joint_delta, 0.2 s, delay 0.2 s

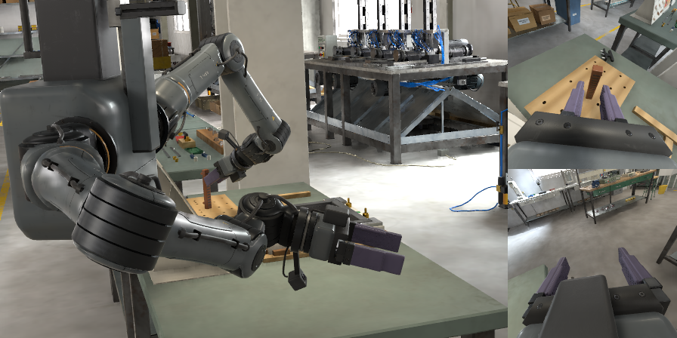R joints 91 60 -120 136 36 -73 70, 537 -202 213, 97 0 -26, 0 -100 0, 94. L joints -35 121 -40 87 -67 2 58, 49 822 111, -71 48 -51, 56 83 0, 32. Torso joints 405. Base. Camera 508 -1308 575, -15 97 -20, 99 14 -6

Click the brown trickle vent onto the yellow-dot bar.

R500500500500500501500500 L488481487469516500484500 B500500500
